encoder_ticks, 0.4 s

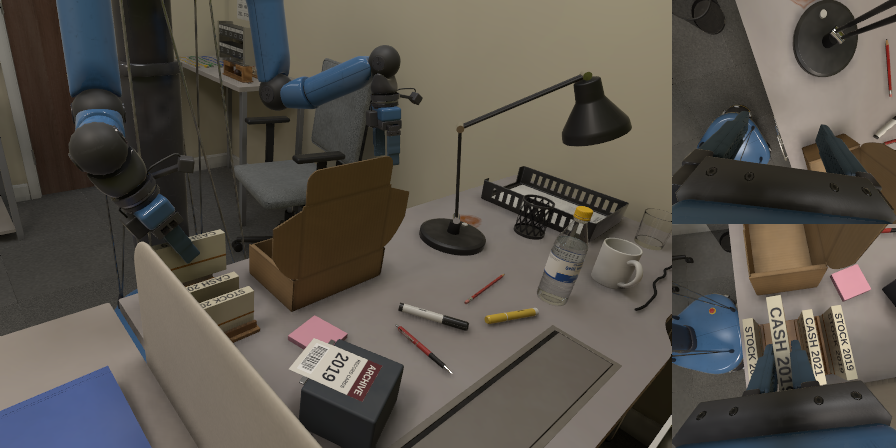R joints 23 4 99 31 -104 80, 467 -259 128, 16 48 -87, 99 -13 11, 22. L joints 15 4 116 1 -109 -139, 463 315 188, 17 4 -98, 82 -56 12, 94. Torso joints 731. Base. Camera 1100 -624 566, -57 68 -46, 73 67 10
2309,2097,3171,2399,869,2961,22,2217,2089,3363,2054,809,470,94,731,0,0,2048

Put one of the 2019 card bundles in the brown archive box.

2181,2075,3261,2352,946,3038,0,2217,2089,3363,2054,809,470,94,731,0,0,2048
